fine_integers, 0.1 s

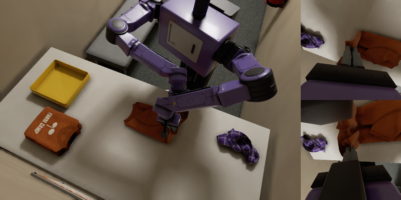R 312 179 183, 3 30 -95, 35 -89 -27, 3. L 417 220 180, -17 23 -96, 35 -90 -27, 8. Base. Camera 765 383 1093, -36 -33 -87, -70 71 2
31228,17856,18270,-27966,-5049,-1237,302,41746,22019,17974,-28247,-5499,1792,805,0,0,0

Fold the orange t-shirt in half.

31098,18008,18256,-27944,-5141,-1218,98,41542,22241,17958,-28231,-5615,1801,718,2,0,-5
